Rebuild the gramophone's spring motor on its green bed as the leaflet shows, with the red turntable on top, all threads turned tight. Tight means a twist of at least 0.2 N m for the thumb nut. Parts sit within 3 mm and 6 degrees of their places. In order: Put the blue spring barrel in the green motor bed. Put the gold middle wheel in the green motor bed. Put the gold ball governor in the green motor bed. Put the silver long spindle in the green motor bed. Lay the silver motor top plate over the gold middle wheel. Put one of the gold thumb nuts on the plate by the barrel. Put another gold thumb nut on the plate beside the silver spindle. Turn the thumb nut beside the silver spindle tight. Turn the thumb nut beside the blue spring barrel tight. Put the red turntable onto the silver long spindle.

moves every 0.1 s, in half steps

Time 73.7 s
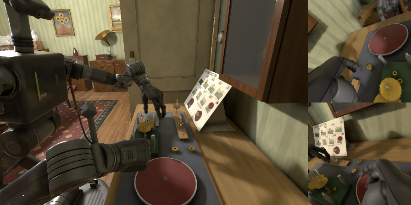C520 R482572350490557582599500512047t515504624i516589625m506544574r490540566l478539560e396586313 L494572410508600497434508574091t515505625i523399626m506399625r490460565l479461559e443554496

L538496526500504502500t500499499m500505500l500500501
L538496524500504500500t500497499i500502499m500505500
L538498524500504500500t500497500i500504500m500505500
L538498524500506502500t500496500i500504500m500505500
L538498524t500495500i500505500m500505500
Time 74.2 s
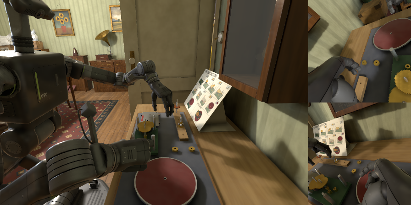C520 R482572350490557582599500512047t515504624i516589625m506544574r490540566l478539560e396586313 L505572416506600497436506577079t515501624i523406625m506407625r490460566l478461560e444552496

L538496524500504502500m500505500
L538498524502504502500t500496500i500504500m500505500
L538498526502506502500t500495500i500505500m500505500
L538498526m500505500
L538496524500504500500t500496500i500505500m500505500
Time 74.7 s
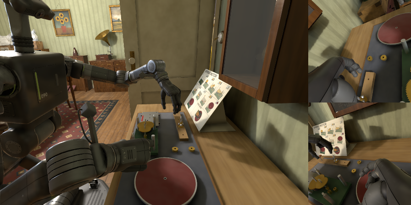C520 R482572350490557582599500512047t515504624i516589625m506544574r490540566l478539560e396586313 L516572423503600498440504580063t515493624i523413625m506415625r490460566l478461560e446549494

L538498524500504500500t500496500i500505500m500505500
L536500524500504502500t500496500i500505500m500505500
L536502524502504502500t500496500i500505500m500505500
L532506520t500491500i501505500m500505500
L528512518500504500500t500496500i501505500m500505500
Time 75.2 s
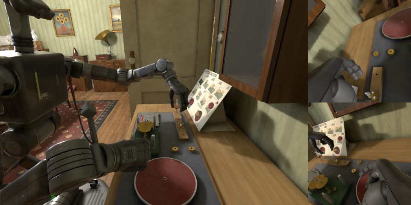C520 R482572350490557582599500512047t515504624i516589625m506544574r490540566l478539560e396586313 L525573428502600498443502582050t515487624i523421625m506423625r490460566l478461560e449545489

L524518516t500492500i500505500m500505500
L516528514500502500500t500496500i500505500m500504500
L510540510t500496500i500505500m500505500
L504548506t500496500i500505500m500504500
L500540502t500496500i500505500
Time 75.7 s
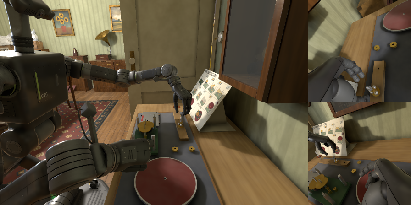C520 R482572350490557582599500512047t515504624i516589625m506544574r490540566l478539560e396587313 L530582431501600498444502583035t515479625i524429625m506430625r490460566l478461560e449547486

Lt500495500
L496504500t500496499m500503499r500500499
Lt500498500m500501500r501500500
Lr501500500
Lt500499500i500502500m500501500r500500501
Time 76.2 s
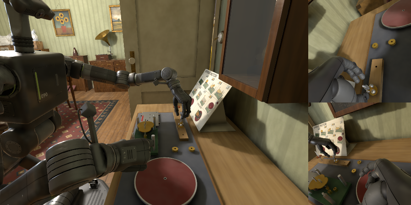C520 R482572350490557582599500512047t515504624i516589625m506544574r490540566l478539560e396586313 L529585430502600498444502583027t515474624i524432625m506433625r491460566l479461560e448548486

L500510502t500498500r499500500
L500524502t500493498i499504499m500504499r499500498l500499498
L498534500500500502500t500496500i500503500m500503500r499500500l501500500
L498532500t500498500i500502500m500501500r500499500
L498520502t500502501m500500501r500500501l500500501
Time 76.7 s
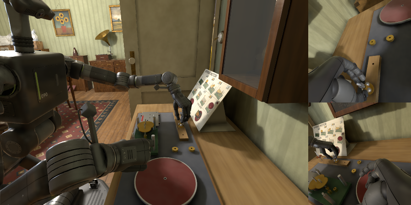C520 R482572350490557582599500512047t515504624i516589625m506544574r490540566l478539560e396587313 L530591430500600498444502583019t515470624i524436625m506436625r490460566l479461559e448550485

Lt499500500m500501500
Lt500495499i500503499m500503499r500500498l500500499
Lt500496500i500504500m500504500r501500500l501500500
Li500504500m500504500
Lt500498501i500503501m500503501r500500501l500500501
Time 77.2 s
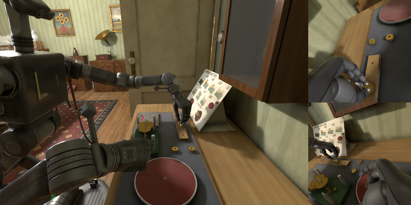C520 R482572350490557582599500512047t515504624i516589625m506544574r490540566l478539560e396586313 L530592430501600498444502583012t515467624i524440625m506440625r491460566l479461559e448551485

Lt500497500i500504500m500504500
Lt500496500i500505500m500505500
Lt500495500i500506500m500505500
Li500505500m500505500
Lt500496500i500505500m500505500
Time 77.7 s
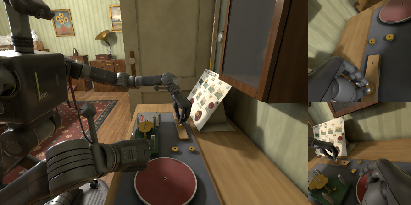C520 R482572350490557582599500512047t515504624i516589625m506544574r490540566l478539560e396586313 L530592430501600498444502583001t515462625i524446626m506446626r490460566l478461560e448551485

Lt500498499i499502499m500501499
Lt500493497i499503498m500503498r500500498l501500498
Lt501490496i498504497m500504497r500500497
Ll501500497
Li499505498r500500497l501500497
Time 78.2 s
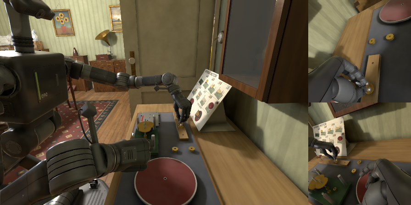C520 R482572350490557582599500512047t515504624i516589625m506544574r490540566l478539560e396587313 L530592431501600498444502583000t516461624i523446625m506446625r490460563l479461557e448551485

Lr500500497
Lr500500497l500500498
Lr500500497l500500498
L496488500e504488502
L496472500r500499497l500499498
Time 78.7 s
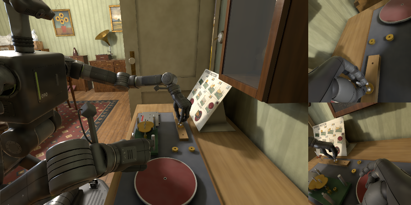C520 R482572350490557582599500512047t515504624i516589625m506544574r490540566l478539560e396586313 L530591430501600498444502583000t516461624i524446625m506446625r490460559l479461554e448550485

L498450502
L498434502
L494416498500502500500r500499498l500499498
L486402490t500496499i499504499m500502499
L466412474t500495499r499499499l500499499
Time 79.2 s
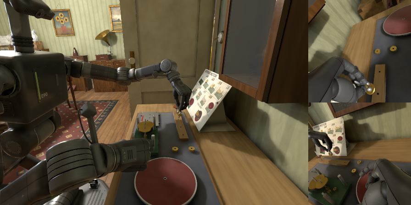C520 R482572350490557582599500512047t515504624i516589625m506544574r490540566l478539560e396586313 L528572429501600498445502583000t516460623i524447625m506447625r490459556l478459551e450543487

L442440454500502500500t500494498m500503499r499498500
L424468438500504500500t500492497i498505498m500504498
L416488432500506500500
L416496430500506502500r500500499e496516500
L414500428500506502500r500500499e498514494
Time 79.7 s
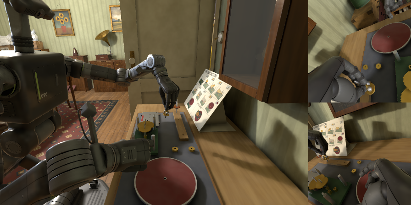C520 R482572350490557582599500512047t515504624i516589625m506544574r490540566l478539560e396586313 L509567413501600499448502585000t516459623i524447625m507447625r490457556l478459551e449545489

L416498430e500512488
L414498428500504500500
L416500430500506500500
L420506432
L438522448498504502500
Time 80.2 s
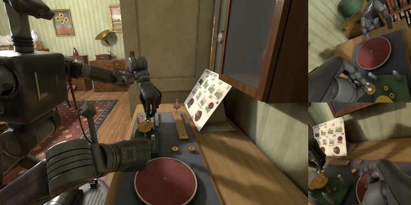C520 R482572350490557582599500512047t515504624i516589625m506544574r490540566l478539560e396586313 L488568395501600499451501587000t516459623i524447625m507447625r490457556l478459551e449549484

L462544472
L484560490
L494562500
L498546502
L498524502
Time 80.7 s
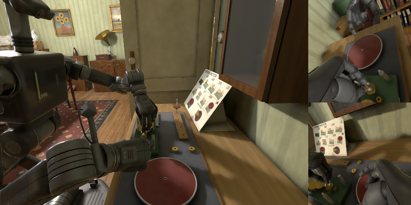C520 R482572350490557582599500512047t515504624i516589625m506544574r490540566l478539560e396586313 L485581393500600498452502588000t516459623i524447625m507447625r490457556l478459551e446557484

hold
hold
hold
L498500504496500488500
L496502506492500478500
L494504508490500474500
